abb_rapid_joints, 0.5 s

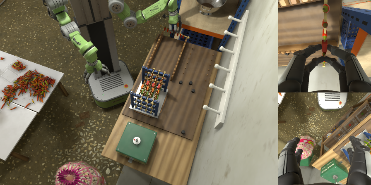R joints -11 -30 91 57 105 165 26, 441 -126 255, 0 0 -100, 0 100 0, 126, tips 18 -74 147, 18 74 147, -18 74 147, -18 -74 147. L joints 72 -17 34 107 139 137 7, 240 543 181, 26 20 -94, -60 80 1, 8, tips 18 11 146, 18 -13 146, -18 -6 144, -18 5 144. Torso joints 803. Base. Camera 1180 -143 1373, -42 17 -89, 38 92 -1
T_ROB_R: MoveAbsJ [-11.1,-29.9,91.3,56.8,104.6,165.0,25.8], vmax, fine, tool0;
T_ROB_R: g_MoveTo 126.1;
T_ROB_R: Set_thumb [18.4,-73.8,146.7];
T_ROB_R: Set_index [18.4,73.6,146.7];
T_ROB_R: Set_middle [-18.4,73.6,146.7];
T_ROB_R: Set_ring [-18.4,-73.7,146.7];
T_ROB_L: MoveAbsJ [72.3,-17.2,34.3,107.0,139.2,137.2,7.4], vmax, fine, tool0;
T_ROB_L: g_MoveTo 8.5;
T_ROB_L: Set_thumb [18.2,11.4,146.0];
T_ROB_L: Set_index [18.4,-13.1,146.1];
T_ROB_L: Set_middle [-18.4,-5.9,143.6];
T_ROB_L: Set_ring [-18.4,5.2,143.7];
Set_torso [802.8];
Set_base [0.0,0.0,0.0];

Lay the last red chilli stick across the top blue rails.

T_ROB_L: MoveAbsJ [53.8,-25.6,53.2,104.8,124.3,157.3,-7.6], vmax, fine, tool0;
T_ROB_L: g_MoveTo 0.0;
T_ROB_L: Set_thumb [18.2,-2.1,140.0];
T_ROB_L: Set_index [18.4,5.8,137.0];
T_ROB_L: Set_middle [-18.4,4.9,137.9];
T_ROB_L: Set_ring [-18.4,-6.4,138.2];
Set_base [0.0,-0.2,0.0];
